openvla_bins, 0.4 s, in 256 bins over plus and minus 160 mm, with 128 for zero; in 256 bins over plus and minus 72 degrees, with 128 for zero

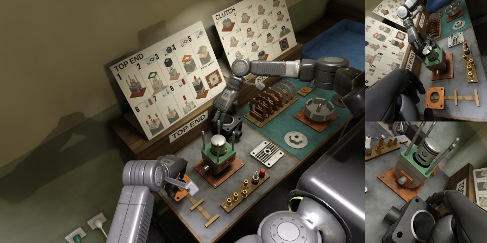R 182 -8 1154, 10 68 73, -71 56 -42, 90, tips 15 -7 124, 24 99 125, 6 99 125, -10 40 63, -21 39 57. L -12 180 797, 10 68 72, -37 70 -61, 16, tips 17 -25 107, 17 -69 107, 6 -43 75, -10 -40 66, -21 -39 60. Base. Camera 1787, -10 -69 -72

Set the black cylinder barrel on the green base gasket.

124 108 105 127 129 129 201 128 128 128 128 128 128 128 128 128 128 128 126 128 128 127 128 128 128 128 128 128 42 128 128 128 128 128 128 128 128 128 128 128 128 128 128 128 128 128 128
